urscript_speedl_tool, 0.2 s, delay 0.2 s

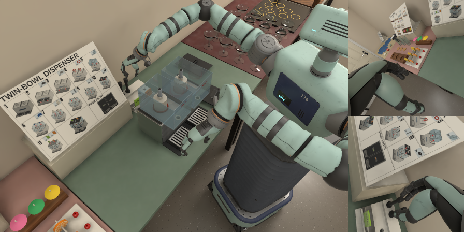R -194 783 867, 1 100 1, -100 1 8, 29, tips 12 19 105, 20 60 105, 6 60 106. L 70 645 395, -1 100 0, 87 1 50, 65, tips 13 0 105, 20 -78 106, 6 -78 105. Base. Camera 1807, 1 78 62, 100 -1 0

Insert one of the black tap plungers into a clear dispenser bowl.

speedl(in_tool([-0.069, 0.129, 0.111, 0.00, 0.00, -0.33]), a=5) # right
rq_move(158) # right
set_thumb([0.000, 0.000, 0.000]) # right
set_index([0.000, 0.000, 0.000]) # right
set_middle([0.000, 0.000, 0.000]) # right
speedl(in_tool([0.000, -0.002, 0.001, 0.00, 0.00, 0.00]), a=5) # left
rq_move(49) # left
set_thumb([0.000, 0.000, 0.000]) # left
set_index([0.000, 0.000, 0.000]) # left
set_middle([0.000, 0.000, 0.000]) # left
set_base([0.000, 0.000, 0.00])
